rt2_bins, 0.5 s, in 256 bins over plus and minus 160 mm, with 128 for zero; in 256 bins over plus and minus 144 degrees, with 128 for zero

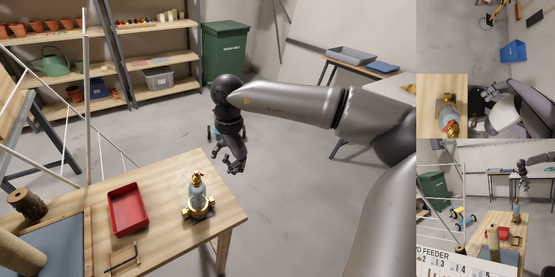R 453 -159 268, 21 42 -88, -62 -64 -45, 44, tips 12 11 104, 20 68 105, 5 67 105, -8 33 55. Base. Camera 132 -26 653, 73 -21 -66, -28 -96 0

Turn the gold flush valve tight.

0 124 117 133 133 125 128 116 128 128 128 128 128 128 128 128 128 128 128 128 128 128 128
